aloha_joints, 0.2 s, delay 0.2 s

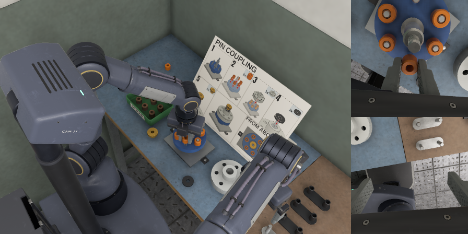R joints -10 -1 5 98 -19 89 17, 351 -230 276, 0 0 -100, 0 -100 0, 110. L joints -58 25 -42 114 -4 53 55, 373 112 108, 0 0 -100, 57 -82 0, 22. Torso joints 487. Base. Camera -32 -420 1133, 34 49 -80, 82 -57 0
[-1.006, 0.431, -0.739, 1.990, -0.065, 0.930, 0.952, 0.20, -0.177, -0.026, 0.090, 1.710, -0.334, 1.556, 0.289, 1.00, 0.487, 0.000, 0.000, 0.000]

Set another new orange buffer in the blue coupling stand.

[-0.989, 0.453, -0.730, 2.005, -0.054, 0.894, 0.943, 0.10, -0.177, -0.027, 0.091, 1.710, -0.334, 1.556, 0.289, 1.00, 0.487, 0.000, 0.000, 0.000]
